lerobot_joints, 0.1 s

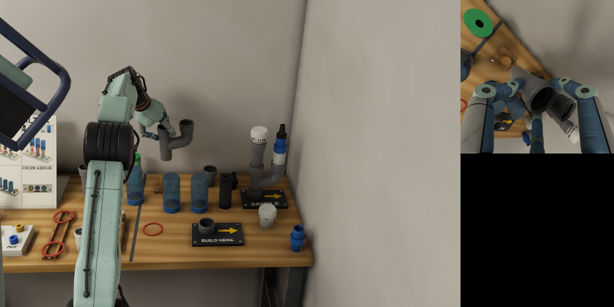R joints -24 20 62 -33 64 83, 641 152 231, 52 -22 -82, 48 -72 50, 44, tips 0 -32 146, 26 15 146, -23 13 146. Torso joints 85. Base. Camera -528 -415 896, 83 24 -50, 30 -95 4
{"j1.pos": -24.5, "j2.pos": 19.7, "j3.pos": 62.5, "j4.pos": -32.9, "j5.pos": 63.7, "j6.pos": 83.3, "grip.pos": 31, "thumb_x.pos": 0.0, "thumb_y.pos": -32.2, "thumb_z.pos": 146.2, "index_x.pos": 26.4, "index_y.pos": 14.9, "index_z.pos": 145.6, "middle_x.pos": -23.3, "middle_y.pos": 13.4, "middle_z.pos": 146.1, "t1.pos": 85.0, "forward.pos": 0.0, "left.pos": 0.0, "turn_left.pos": 0.0}

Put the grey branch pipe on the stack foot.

{"j1.pos": -22.3, "j2.pos": 13.3, "j3.pos": 67.9, "j4.pos": -31.2, "j5.pos": 63.9, "j6.pos": 80.4, "grip.pos": 21, "thumb_x.pos": 0.0, "thumb_y.pos": -16.9, "thumb_z.pos": 141.4, "index_x.pos": 9.4, "index_y.pos": 6.9, "index_z.pos": 139.6, "middle_x.pos": -5.3, "middle_y.pos": 1.4, "middle_z.pos": 137.1, "t1.pos": 85.0, "forward.pos": -0.1, "left.pos": 0.1, "turn_left.pos": 0.0}
